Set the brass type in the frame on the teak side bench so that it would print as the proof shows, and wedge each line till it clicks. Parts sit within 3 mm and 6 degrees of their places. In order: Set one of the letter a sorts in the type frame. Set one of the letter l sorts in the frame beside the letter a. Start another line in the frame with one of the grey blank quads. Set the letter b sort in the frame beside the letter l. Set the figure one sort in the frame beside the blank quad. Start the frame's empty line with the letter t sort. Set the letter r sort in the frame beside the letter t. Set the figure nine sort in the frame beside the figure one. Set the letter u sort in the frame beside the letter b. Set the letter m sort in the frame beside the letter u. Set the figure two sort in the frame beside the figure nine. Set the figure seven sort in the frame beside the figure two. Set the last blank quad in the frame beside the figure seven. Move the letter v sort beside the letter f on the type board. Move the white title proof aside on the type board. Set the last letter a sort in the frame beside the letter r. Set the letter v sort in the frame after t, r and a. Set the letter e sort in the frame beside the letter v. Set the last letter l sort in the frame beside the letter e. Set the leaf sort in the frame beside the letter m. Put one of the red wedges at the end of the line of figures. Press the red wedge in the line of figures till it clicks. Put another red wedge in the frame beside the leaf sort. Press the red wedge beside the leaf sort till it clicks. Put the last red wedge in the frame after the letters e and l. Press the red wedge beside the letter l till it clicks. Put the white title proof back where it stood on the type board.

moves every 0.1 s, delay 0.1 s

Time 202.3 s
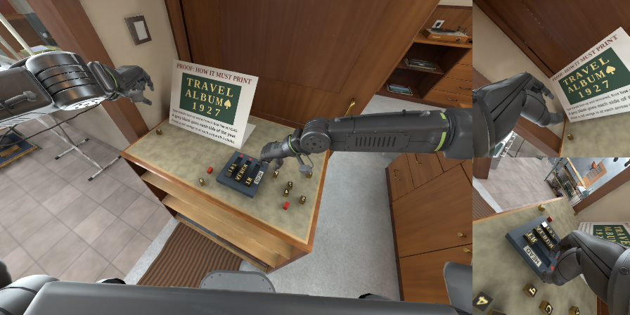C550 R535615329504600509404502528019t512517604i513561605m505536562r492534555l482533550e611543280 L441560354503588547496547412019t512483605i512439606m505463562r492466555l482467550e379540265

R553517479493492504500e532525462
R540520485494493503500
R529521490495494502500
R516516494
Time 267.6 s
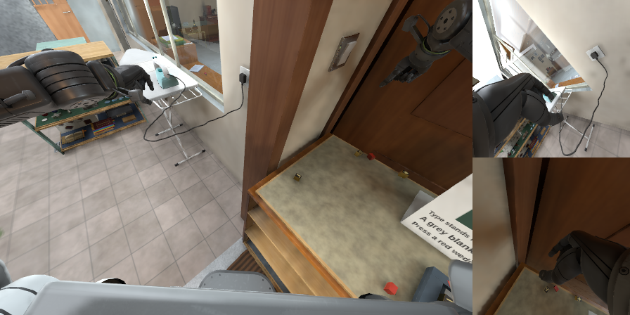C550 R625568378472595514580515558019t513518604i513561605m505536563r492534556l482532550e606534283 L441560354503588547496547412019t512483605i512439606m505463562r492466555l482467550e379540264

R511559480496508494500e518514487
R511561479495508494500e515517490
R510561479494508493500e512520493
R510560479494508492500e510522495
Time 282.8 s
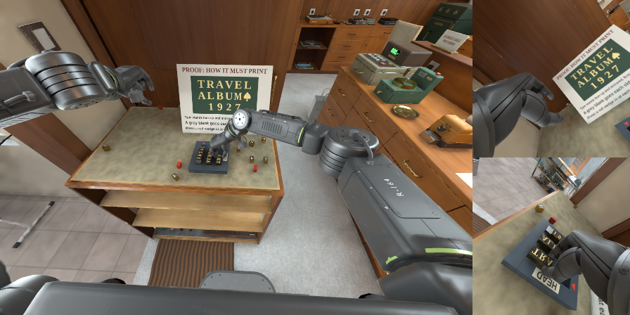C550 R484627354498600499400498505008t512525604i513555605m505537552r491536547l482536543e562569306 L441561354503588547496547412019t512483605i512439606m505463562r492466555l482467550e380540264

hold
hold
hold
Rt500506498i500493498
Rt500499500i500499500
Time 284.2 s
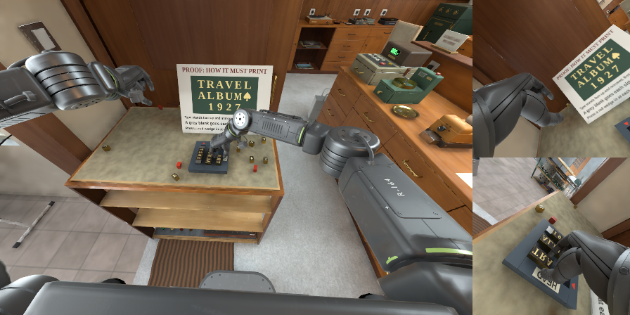C550 R485625354498600499400498505014t512521604i513558605m505537556r491534549l481535544e562568306 L441561354503588547496547412019t512483605i512439606m505463562r492466555l482467550e380540265

R500469498m500500505r500500503l500499503e503481502
R505464498501504501500t500497500i499503500m500499504r500500502l501498503
R512466497501511503500m500500502l501499503
R522470496502517504500i500502500m500500502r500500502
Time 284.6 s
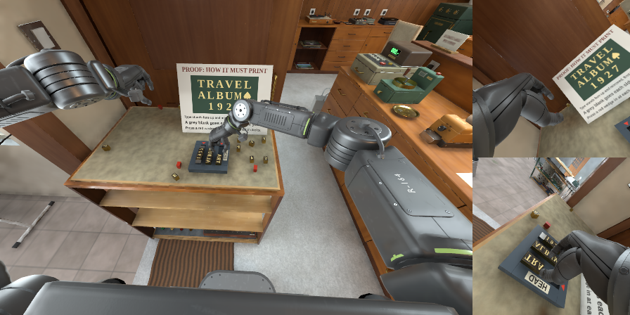C550 R486615354498600500400498509018t513519604i512561605m506536561r491534553l482533548e566561306 L441560354503588547496547412019t512483605i512439606m505463562r492466555l482467550e380540264

R531473495503521505500
R538473495504522506500r500500502l500500501
R542473495505523506500e549469482
R545473496505523506500e548468478
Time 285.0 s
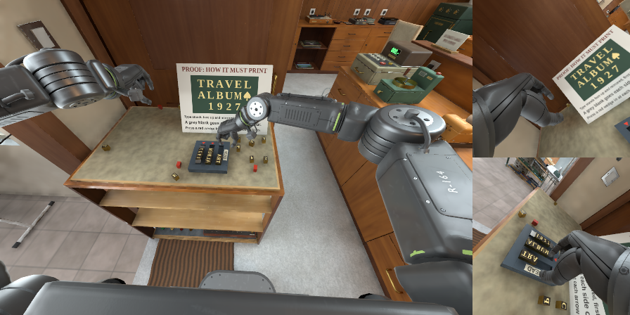C550 R496606353492600505406491532019t512518604i513561605m506537563r491534555l482533550e582553302 L441560354503588547496547412019t512483605i512439606m505463562r492466555l482467550e380540264

R547472496505523506500e545468475
R549471496505522506500
R550470497505522506500
R551469497506522506500
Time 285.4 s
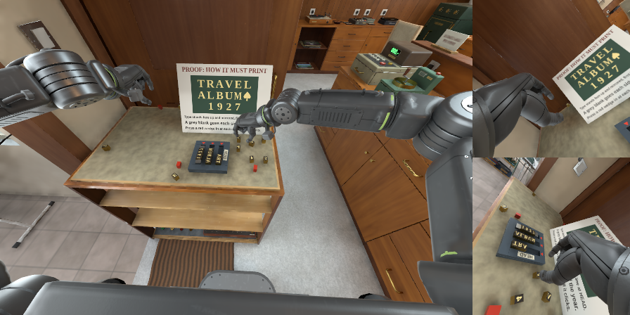C550 R511597353488598514418482554019t512518604i513561605m506537563r491534555l482533550e597543294 L441560354503588547496547412019t512483605i512439606m505463562r492466555l482467550e380540265

R552469498506523506500
R553468498506523505500
R553467498506523505500
R554466498506523505500e531497464
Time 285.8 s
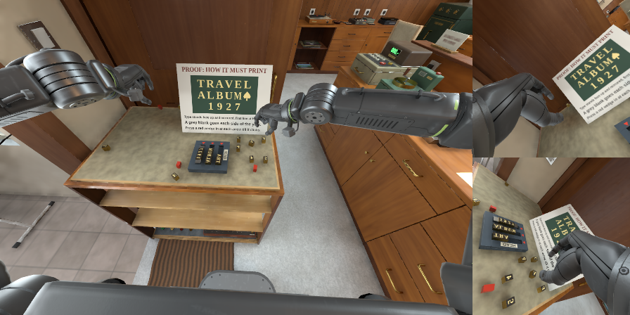C550 R528587353487596524435473571019t512518604i513561605m506537563r491534555l482533550e609541282 L441560354503588547496547412019t512483605i512439606m505463562r492466555l482467550e379540265

R554465498506523506500
R555464497506523506500
R555464496505523505500
R555463495505523505500
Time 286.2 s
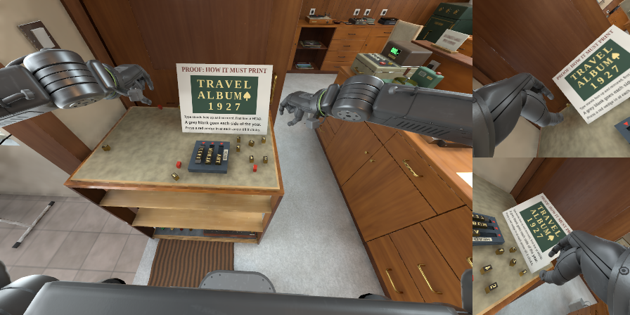C550 R545576352488593534457464583019t512518604i513561605m506537563r491534555l482533550e619541270 L441560354503588547496547412019t512483605i512439606m505463562r492466555l482467550e379540265

R555464494505523504500
R554464493505524504500
R552467492505524503500e512500472
R546472491505524503500
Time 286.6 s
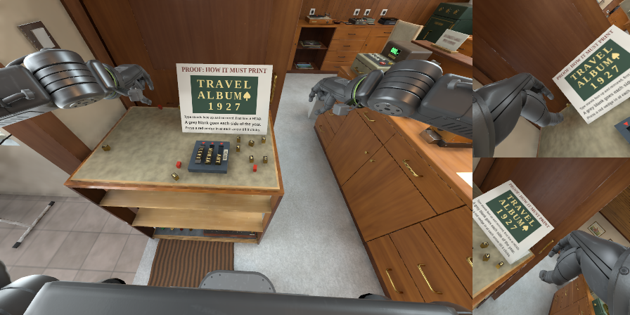C550 R563564351493591542482457589019t512518604i513561605m506537563r491534555l482533550e624542259 L441560354503588547496547412019t512483605i512439606m505463562r492466555l482467550e379540265

R539481491505524502500
R529489492504520501500
R517495495502513500500
hold
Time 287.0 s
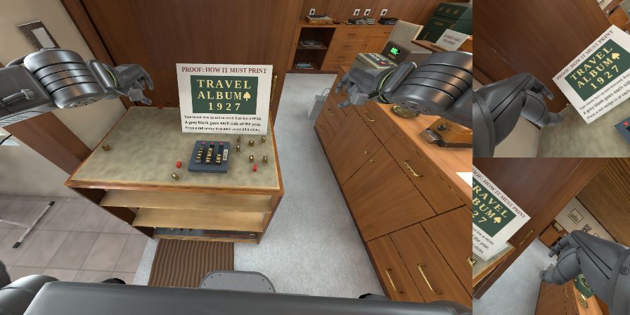C550 R573559349501588547503453588019t512518604i513561605m506537563r491534555l482533550e626543254 L441560354503588547496547412019t512483605i512439606m505463562r492466555l482467550e379540265

hold
hold
hold
hold
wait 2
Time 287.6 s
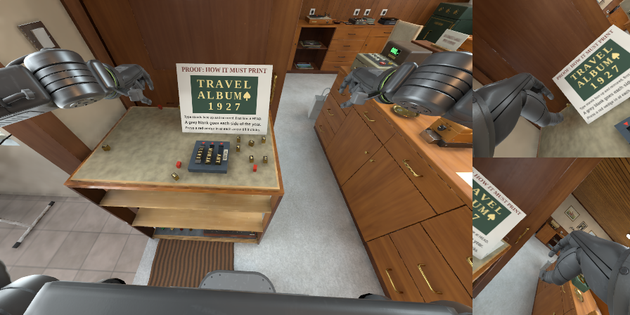C550 R574559349502588547504453588019t512518604i513561605m506537563r491534555l482533550e626543254 L441560354503588547496547412019t512483605i512439606m505463562r492466555l482467550e379540265

R499500499
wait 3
L513502503498495498500
L527507508496491495500
L542517514495488493500
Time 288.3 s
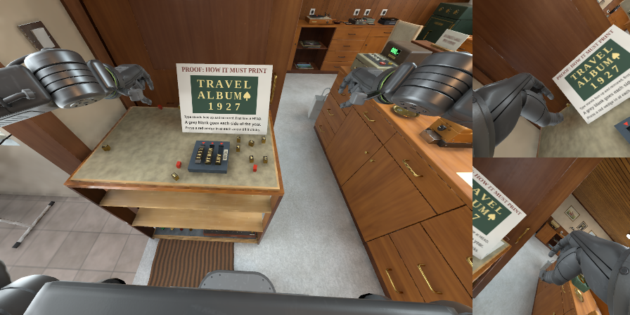C550 R574559349503588547504453588019t512518604i513561605m506537563r491534555l482533550e626543255 L442560355502589546498546411019t512483605i512439606m505463562r492466555l482467550e382538269

L551526518495487491500e540482554
L555535520495486490500e546487557
L555540521495485489500e551494557
L554544521494484488500e556497554
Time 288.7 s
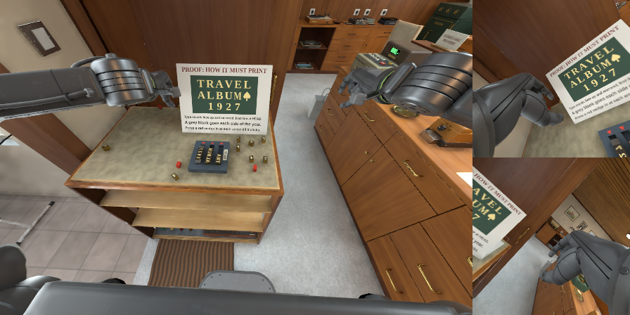C550 R574560349503588547504453588019t512518604i513561605m506537563r491534555l482533550e626543255 L458569361505591541516540410019t512483605i512439606m505463562r492466555l482467550e395533286

L553547521493484488500e562498550
L552549521492483488500e569495545
R500499499 L552549520492481489500e574494539
L552548519492480490500e577502535
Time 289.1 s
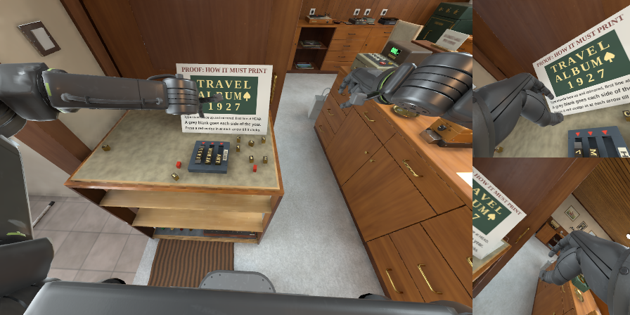C550 R574560349503588547504453588019t512518604i513561605m506537563r491534555l482533550e626543254 L475585368510593535537529412019t512483605i512439606m505463562r492466555l482467550e416531301

L552548517491479491500e580509530
L553547516491479492500e579521525
L554546514492479492500e579531520
L555545512492480493500
